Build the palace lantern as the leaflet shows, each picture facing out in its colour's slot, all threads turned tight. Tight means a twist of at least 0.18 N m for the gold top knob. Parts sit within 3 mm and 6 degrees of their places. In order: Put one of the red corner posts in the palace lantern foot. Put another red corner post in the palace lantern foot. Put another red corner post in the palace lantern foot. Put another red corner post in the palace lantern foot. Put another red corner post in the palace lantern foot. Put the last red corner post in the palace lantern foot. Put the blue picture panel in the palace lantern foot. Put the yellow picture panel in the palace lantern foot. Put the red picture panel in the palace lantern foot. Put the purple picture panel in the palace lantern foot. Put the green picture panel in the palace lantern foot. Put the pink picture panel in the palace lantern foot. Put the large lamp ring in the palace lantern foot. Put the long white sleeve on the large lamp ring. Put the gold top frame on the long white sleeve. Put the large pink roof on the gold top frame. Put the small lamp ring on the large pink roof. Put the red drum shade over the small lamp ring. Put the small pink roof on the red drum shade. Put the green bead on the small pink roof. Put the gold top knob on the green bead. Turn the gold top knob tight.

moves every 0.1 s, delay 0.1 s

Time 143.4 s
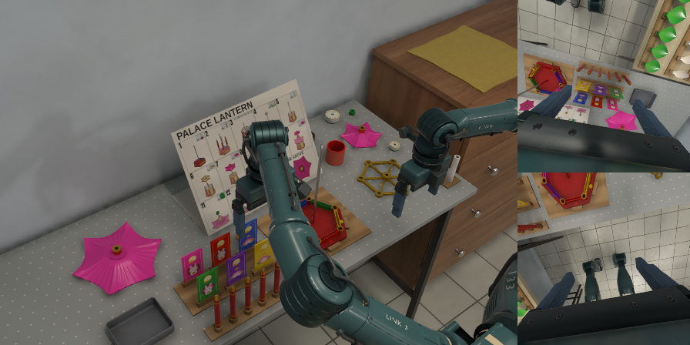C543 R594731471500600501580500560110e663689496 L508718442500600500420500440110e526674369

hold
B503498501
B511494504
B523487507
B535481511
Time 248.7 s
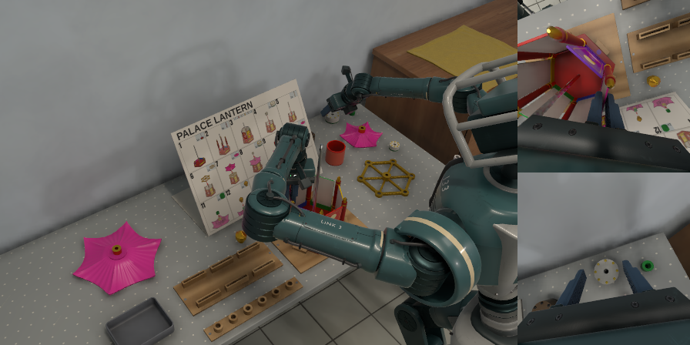C543 R568787633471581552587500549066e645724567 L527771508500600500400501490012e508705435

hold
hold
R501506501 L500494500
R502511502501500500500 L499486500500500501521
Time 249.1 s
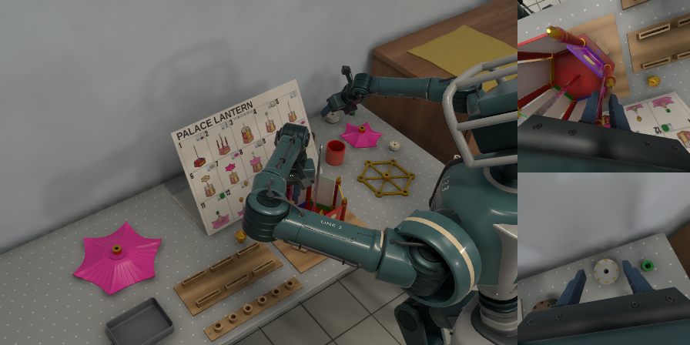C543 R568787633471581552587500549066e645724567 L527771508500600500400500490020e508705435

R501515502 L498477500499501501500e502485500
R500513501500500500460 L496472499498503500500
R500509500500500500460 L484474495497508499500
R500503500500500500460 L469482491496513499500
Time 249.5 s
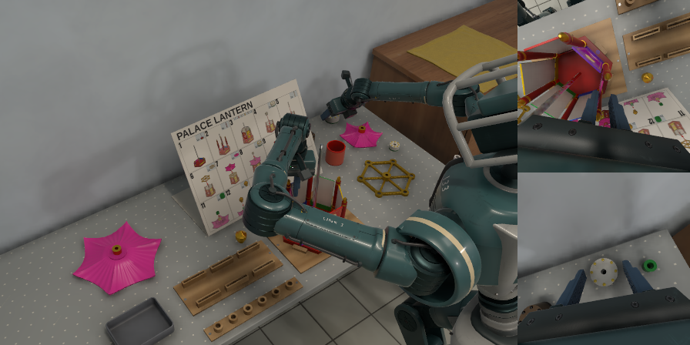C543 R568792634471581552587500549064e644727566 L526762508500600499400500492020e509700435

R500500500500500500460 L452491486493519500500
R500500500500500500460 L443497483491525502500
R500500500500500500490 L439503480489531503500e500500499
R500500500500500500490 L438507480489534504500e500501502
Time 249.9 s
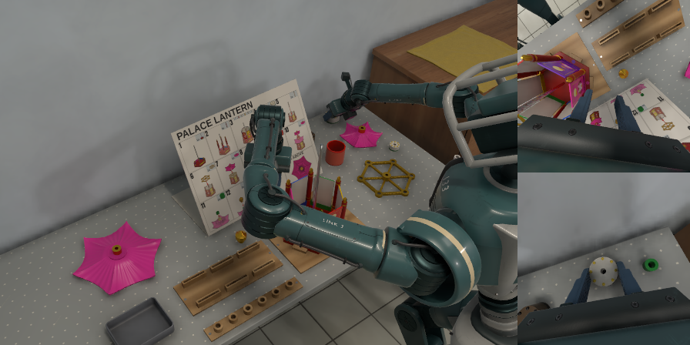C543 R568793634471581552587500549046e644727566 L508758503498599490402500518041e508700433

R500500500500500500490 L438510480489536506500e500501500
L438511481489536508500
L439511483490537510500
L441512484491537511500
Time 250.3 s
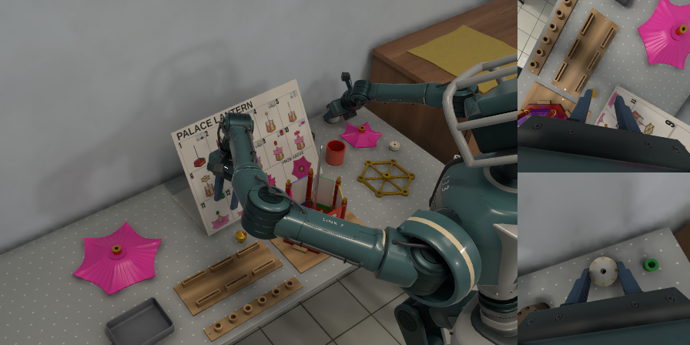C543 R568793634471580552587500549046e644727566 L482761495483596479423500564041e508701433

L441513484493537512500
L441513485494537512500e495505480
L439514486496538513500e495505475
L438514487498538514500
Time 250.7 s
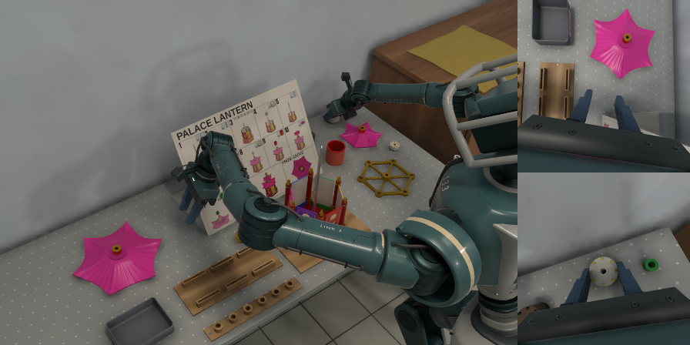C543 R568793634471580552587500549046e644727566 L457766488459590484465500594041e507703427

L438515488500535513500
L439515489501533512500
L442515491502529510500
L449515493502524509500
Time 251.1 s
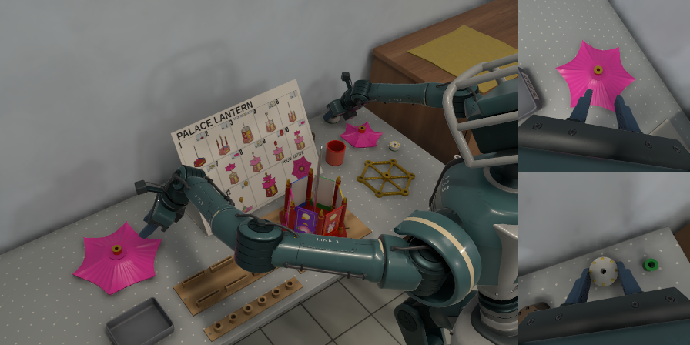C543 R568793634471581552587500549046e644727566 L432772483442581509515500599041e505709418

L462515497502517507500
L474514499502511505500
L487513500
L495511500
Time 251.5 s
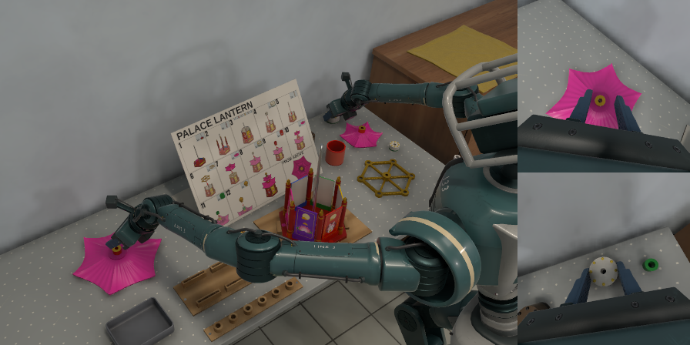C543 R568793634471581552587500549046e644727566 L415778480439575526540501592041e505718420

L499508501
L500505501
L500503501
hold
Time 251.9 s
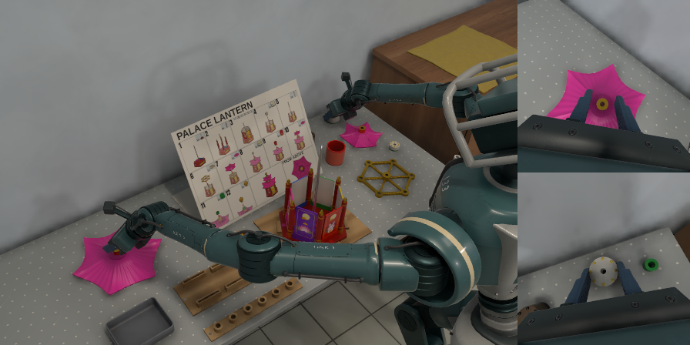C543 R568793634471581552587500549046e644727566 L414782480439574527541501591041e506721422

hold
hold
R500493500
R500484499
R499472494
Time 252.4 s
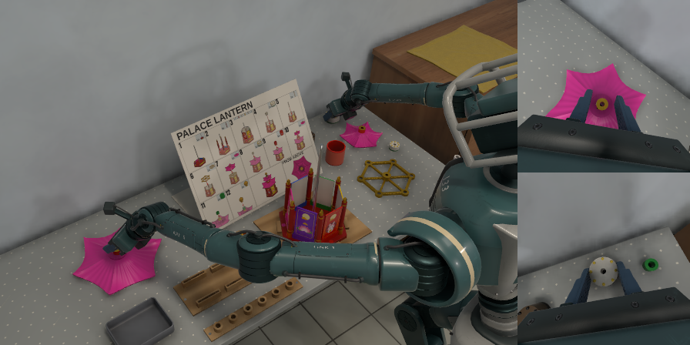C543 R568792634471581552587500549046e644727566 L413782480439574527541501591041e506721422

R497466486
R493462471500501500500
R490463456e510474505
R490465447500502500500e508476503 Le500497501
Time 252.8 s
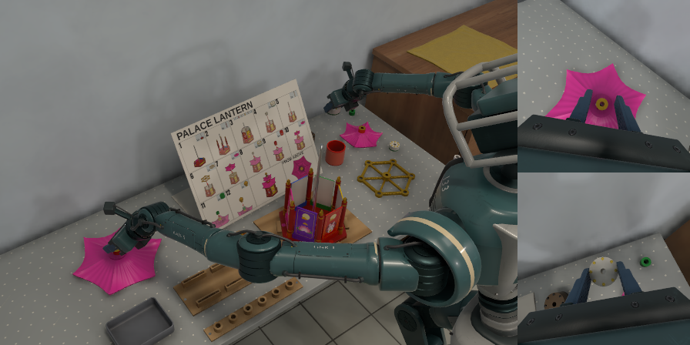C543 R567779627471580552588500548046e649719568 L414782481439574527541501591041e506721422

R491468444
R490468442499502500500
R491469442499502499500
R491467441500503499500
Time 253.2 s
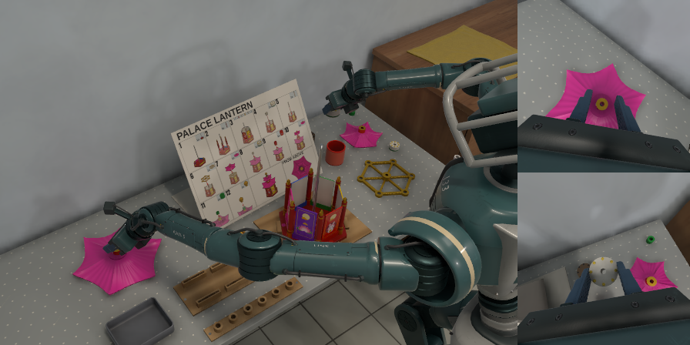C543 R563765605472580553589500546046e651711569 L414782480439574527541501591041e506721423

R491467442
R491467443499503500500
R490466443499503500500
R490466443
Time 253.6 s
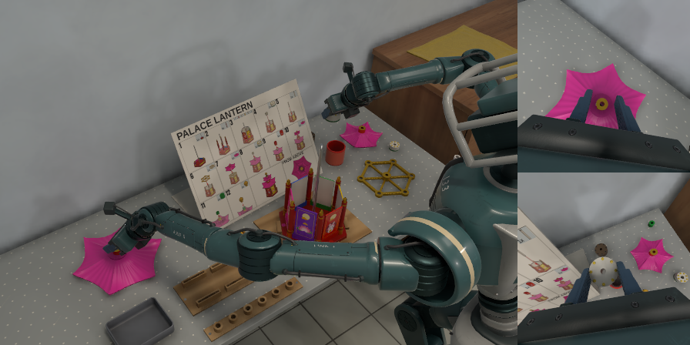C543 R559751580474580554590500543046e646703567 L414782480439574527541501591041e506721423

R490466443500502499500
R489465443500503499500
R488465444500503500500
R488466444e468471473
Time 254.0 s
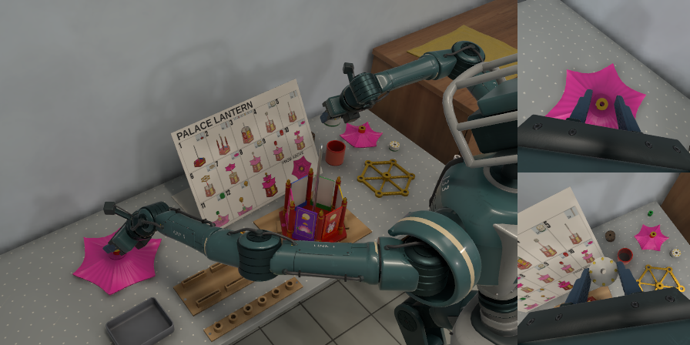C543 R555736557477580555592500539046e634694561 L414782480439574527541501591041e506721423

R488467445499502500500e472461467
R488467444499502500500e474456460
R487469444500502500500e476459455
R488474448e479468456
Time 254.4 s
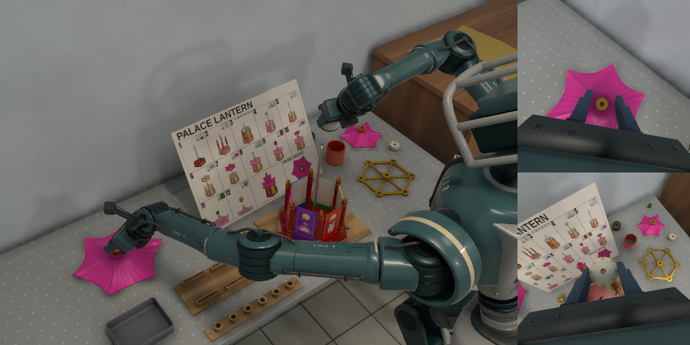C543 R549722533478580555593500536046e621679548 L414782481439574527541501591041e506721423

R488478453500501500500e483474458
R491487464e489480466
R493496475e492489477
R496504488
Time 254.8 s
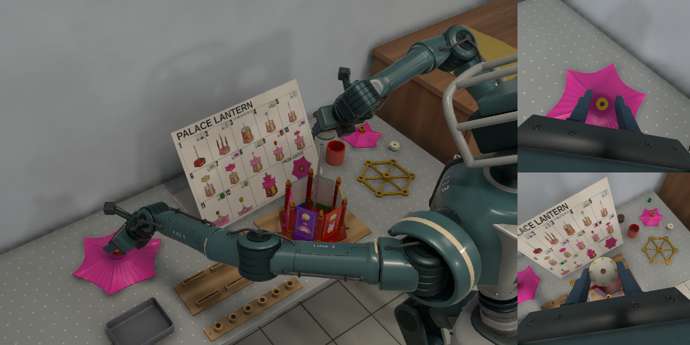C543 R545713514479580556594500535046e614668530 L414782480439574527541501591041e506721423

R499508496
R500508500
R500506500
hold
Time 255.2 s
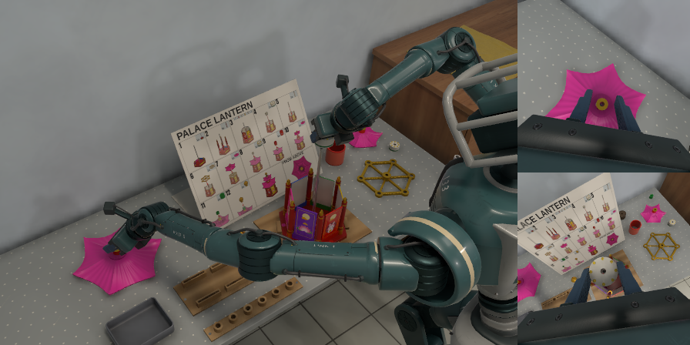C543 R544715510479580556594500535046e612668528 L414782480439574527541501591041e506721423

hold
hold
R499502500
R498504500
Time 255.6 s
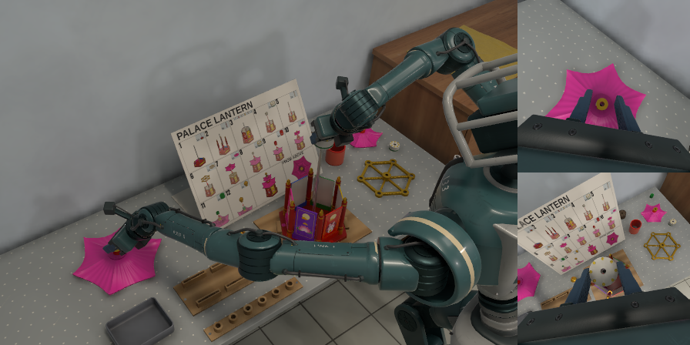C543 R544716510479580556594500535046e612668528 L414782480439574527541501591041e506721423

R498505500
R499505500
R499506500
R500506500
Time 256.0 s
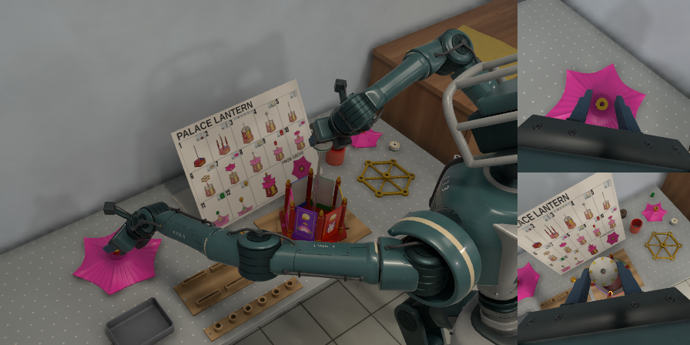C543 R543718510479580556594500535046e611669528 L414782480439574527541501591041e506721423

hold
R500501499
hold
hold
R500506499
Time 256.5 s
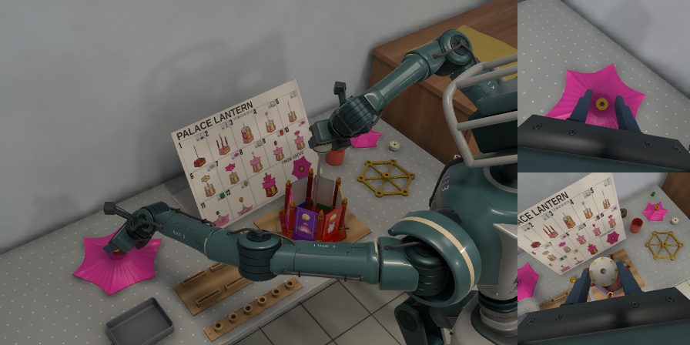C543 R543720511479580556594500535046e611670528 L414782481439574527541501591041e506721423

R500514499
R500526500
R500536500
R500543500
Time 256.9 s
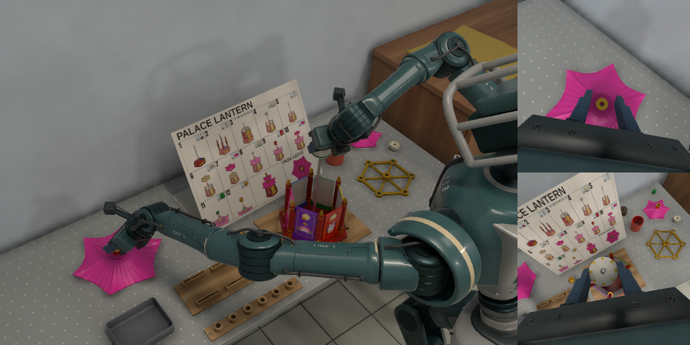C543 R543725511479580556594500535046e610672529 L414782481439574527541501591041e506721423

R500545499
R500547499
R500546499
R500547499
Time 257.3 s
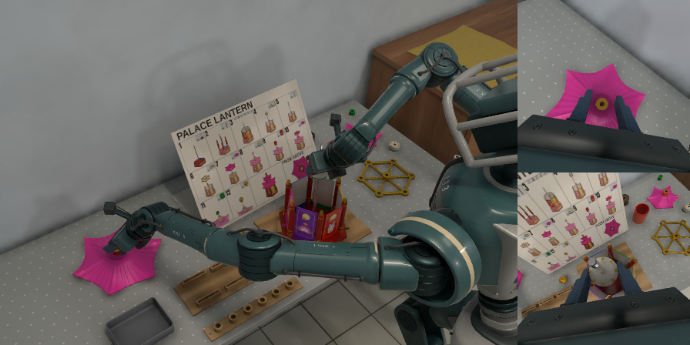C543 R542744511479580556594500535046e605680530 L414782481439574527541501591041e506721423

R500546499
R501543499
R500538499
R500528499
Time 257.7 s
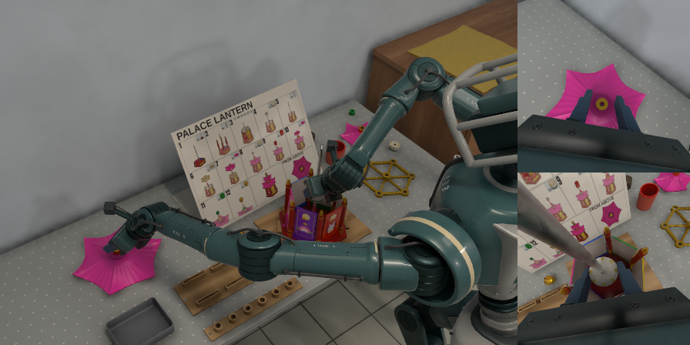C543 R542764511479580556594500535046e601689530 L414782481439574527541501591041e506721423

R500518499
R500508499
hold
hold
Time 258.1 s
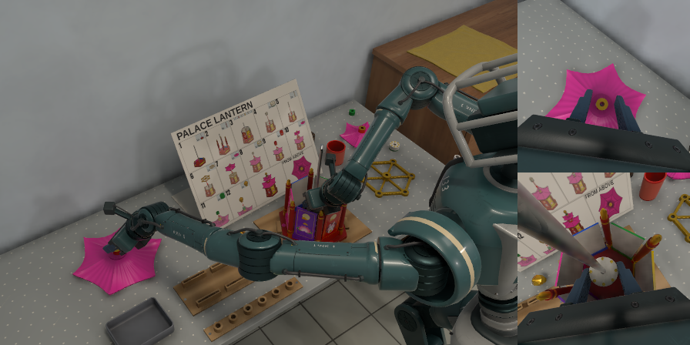C543 R542772511479580556594500535046e599694529 L414782480439574527541501591041e506721423

hold
R500499499499500500510
R500499499499500500509
hold
